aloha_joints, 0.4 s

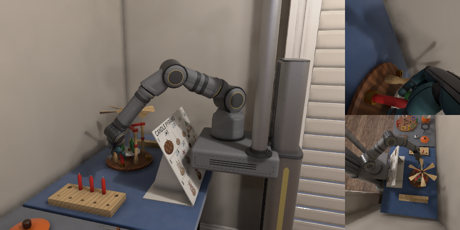R joints -38 59 -15 84 -51 54 80, 521 67 80, -24 -57 -79, 91 -42 3, 15, tips 12 20 104, 13 59 105, 5 36 61. Torso joints 588. Base. Camera -5 1032 537, 27 -93 -25, -96 -28 0
[-0.665, 1.035, -0.258, 1.472, -0.893, 0.949, 1.393, 0.19, 0.012, 0.020, 0.104, 0.013, 0.059, 0.105, 0.005, 0.036, 0.061, 0.588, 0.000, 0.000, 0.000]

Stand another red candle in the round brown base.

[-0.681, 1.015, -0.241, 1.423, -0.876, 1.012, 1.338, 0.19, 0.012, 0.020, 0.104, 0.012, 0.058, 0.105, 0.005, 0.036, 0.062, 0.588, 0.000, 0.000, 0.000]
